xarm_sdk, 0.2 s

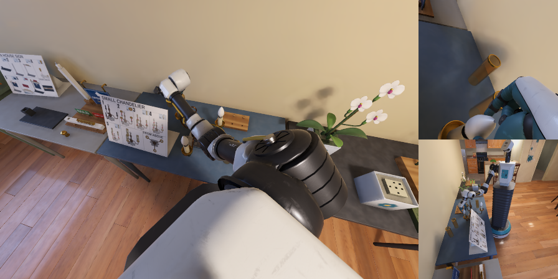R 614 -353 977, 0 0 -100, 96 -26 0, 17, tips 16 24 125, 15 66 125, 6 45 69, -10 41 63, -21 40 57. Base. Head -44 57. Camera 42 -54 1547, 39 -37 -84, -70 -72 0
arm.set_servo_cartesian([614.1, -353.0, 977.4, -179.8, 0.2, 74.8])
arm.set_gripper_position(151)
arm.move_thumb(16.1, 23.5, 124.6)
arm.move_index(14.8, 66.5, 125.0)
arm.move_middle(6.1, 44.7, 69.5)
arm.move_ring(-10.0, 40.8, 62.7)
arm.move_little(-21.2, 40.1, 56.8)
base.move(0.0, 0.0, 0.0)
head.move(-44.3, 57.3)

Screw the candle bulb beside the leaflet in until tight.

arm.set_servo_cartesian([614.4, -351.7, 977.5, -179.8, 0.1, 74.8])
arm.set_gripper_position(197)
arm.move_thumb(16.1, 20.5, 124.5)
arm.move_index(14.1, 70.7, 124.9)
arm.move_middle(6.0, 44.8, 68.8)
arm.move_ring(-10.0, 40.8, 62.9)
arm.move_little(-21.5, 40.1, 55.9)
